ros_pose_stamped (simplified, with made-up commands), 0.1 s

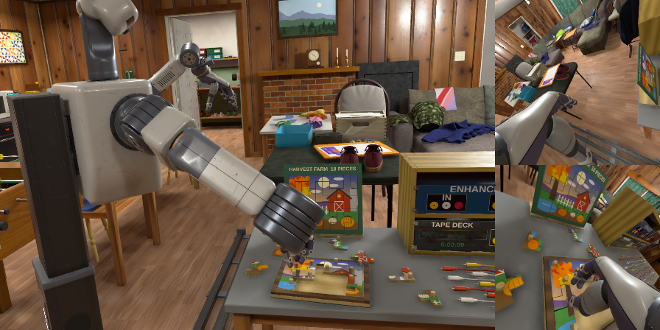R 442 -220 58, 4 2 -100, 100 3 4, 18, tips 15 30 125, 24 63 126, 7 63 125, -10 40 65, -22 40 57. L 550 295 447, 0 0 -100, -100 0 0, 96, tips 15 12 123, 21 -106 124, 4 -106 125, -13 -107 122, -28 -104 102. Base. Camera -242 -1014 611, 55 80 -25, 82 -57 -6
right_pose: {position: {x: 0.4422, y: -0.2199, z: 0.0584}, orientation: {x: 0.694, y: 0.719, z: 0.020, w: 0.006}}
right_gripper: {position: 0.0176}
right_thumb: {thumb_x: 0.0151, thumb_y: 0.0302, thumb_z: 0.1245}
right_index: {index_x: 0.0237, index_y: 0.0625, index_z: 0.1257}
right_middle: {middle_x: 0.0067, middle_y: 0.0631, middle_z: 0.1253}
right_ring: {ring_x: -0.0101, ring_y: 0.0404, ring_z: 0.0646}
right_little: {little_x: -0.0221, little_y: 0.0398, little_z: 0.0574}
left_pose: {position: {x: 0.5503, y: 0.2952, z: 0.4467}, orientation: {x: 0.707, y: -0.707, z: 0.000, w: 0.000}}
left_gripper: {position: 0.0960}
left_thumb: {thumb_x: 0.0151, thumb_y: 0.0120, thumb_z: 0.1231}
left_index: {index_x: 0.0211, index_y: -0.1057, index_z: 0.1242}
left_middle: {middle_x: 0.0040, middle_y: -0.1062, middle_z: 0.1253}
left_ring: {ring_x: -0.0125, ring_y: -0.1069, ring_z: 0.1215}
left_little: {little_x: -0.0281, little_y: -0.1044, little_z: 0.1022}
base: {forward: 0.0000, left: 0.0000, turn_left: 0.000}

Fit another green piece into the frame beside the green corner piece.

right_pose: {position: {x: 0.4207, y: -0.1692, z: 0.0585}, orientation: {x: 0.694, y: 0.720, z: 0.012, w: 0.003}}
right_gripper: {position: 0.0174}
right_thumb: {thumb_x: 0.0149, thumb_y: 0.0300, thumb_z: 0.1243}
right_index: {index_x: 0.0237, index_y: 0.0619, index_z: 0.1257}
right_middle: {middle_x: 0.0067, middle_y: 0.0632, middle_z: 0.1253}
right_ring: {ring_x: -0.0102, ring_y: 0.0404, ring_z: 0.0653}
right_little: {little_x: -0.0211, little_y: 0.0397, little_z: 0.0591}
left_pose: {position: {x: 0.5506, y: 0.2956, z: 0.4464}, orientation: {x: 0.707, y: -0.707, z: 0.000, w: 0.000}}
base: {forward: 0.0001, left: 0.0001, turn_left: 0.000}
